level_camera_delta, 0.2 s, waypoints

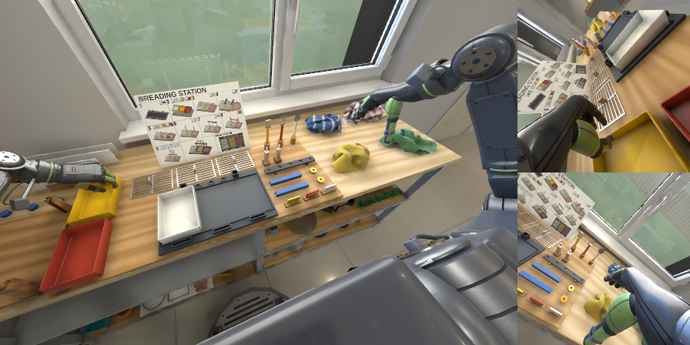R 312 275 412, 0 100 0, -35 0 94, 96, tips 15 -12 123, 21 106 124, 4 106 125, -13 107 122, -28 104 102. L -529 490 362, -7 97 23, -90 4 -44, 11, tips 15 -28 124, 15 -65 125, 7 -43 74, -10 -40 66, -21 -39 59. Base. Camera 1368, 0 75 66, 100 0 0

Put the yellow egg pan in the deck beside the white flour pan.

R500500500500500500500 L499514499500500500501t500501500i500500500m500500500r500500500l500499499 B500500500
